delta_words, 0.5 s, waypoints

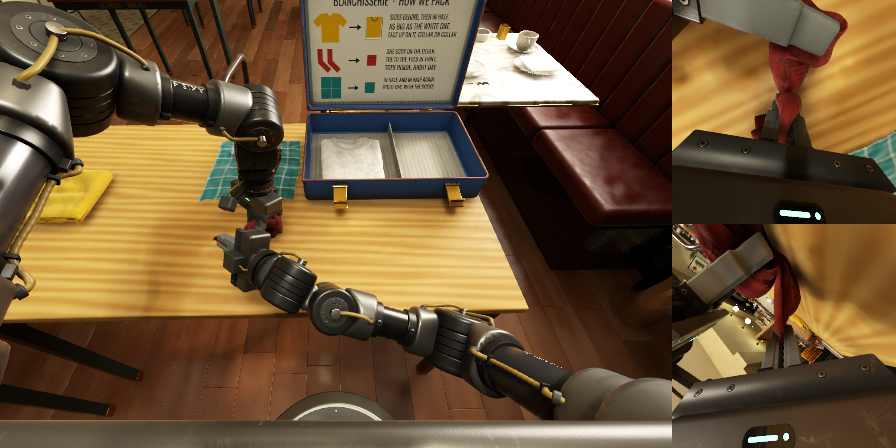R -232 492 338, -74 28 61, -19 79 -59, 3. L -185 539 397, -17 97 -20, -78 -1 63, 11. Base. Head 0 52. Camera 558, 0 79 61, 100 0 0

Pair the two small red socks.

R right 0 tipaway 0 open 3 L right 1 down 2 tipnear 1 tipright 1 open 31
